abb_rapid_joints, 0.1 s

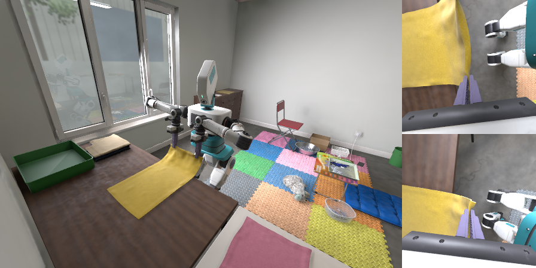R joints 114 35 -95 129 -75 85 2, 328 -102 861, 11 0 -99, -99 -1 -11, 5. L joints 97 39 -78 131 -81 99 4, 326 123 861, 11 0 -99, -99 -1 -11, 5. Torso joints 208. Base. Camera 1101 737 1478, -72 -55 -41, -62 79 3
T_ROB_R: MoveAbsJ [114.1,34.6,-95.5,128.5,-75.2,84.8,2.0], vmax, fine, tool0;
T_ROB_R: g_MoveTo 5.4;
T_ROB_L: MoveAbsJ [97.1,38.8,-78.1,131.1,-81.1,98.7,3.7], vmax, fine, tool0;
T_ROB_L: g_MoveTo 5.3;
Set_torso [208.2];
Set_base [0.0,0.0,0.0];

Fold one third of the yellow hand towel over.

T_ROB_R: MoveAbsJ [114.0,34.6,-95.6,128.3,-75.2,84.8,1.7], vmax, fine, tool0;
T_ROB_R: g_MoveTo 5.5;
T_ROB_L: MoveAbsJ [97.0,38.8,-78.2,130.8,-81.1,98.7,3.4], vmax, fine, tool0;
T_ROB_L: g_MoveTo 6.3;
Set_base [30.5,0.0,0.0];
